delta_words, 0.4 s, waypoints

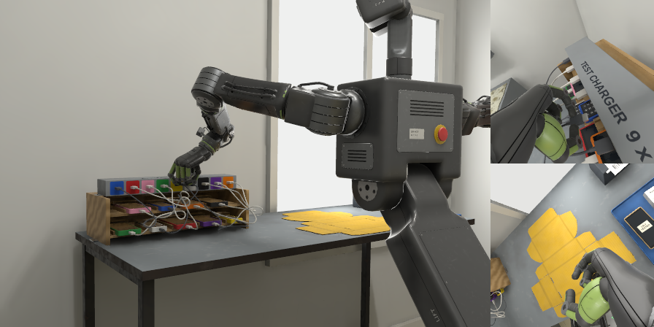R 527 38 1807, -77 42 -48, 1 77 64, 8, tips 17 30 107, 18 64 108, 6 44 74, -10 40 66, -21 39 59. L -198 145 1504, -16 98 12, 80 6 59, 4, tips 18 -32 107, 23 -58 109, 6 -46 62, -10 -43 56, -22 -42 50. Base. Camera 303, 0 5 100, 100 -1 0

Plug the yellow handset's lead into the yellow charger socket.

R up 1 tipaway 0 open 1t500500500i500500500m500500500r500500500l500500500 L left 6 down 6 away 8 tipnear 3 ccw 7 tipright 5 close 4t503488493i498514490m500500500r500500499l500500500 B500500500
